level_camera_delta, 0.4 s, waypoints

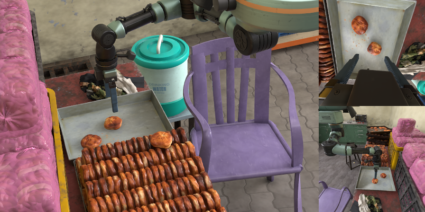R -197 1015 1417, 1 100 0, -31 0 95, 80. Camera 1886, -2 59 81, 100 4 0

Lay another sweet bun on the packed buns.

R493542509501500501500
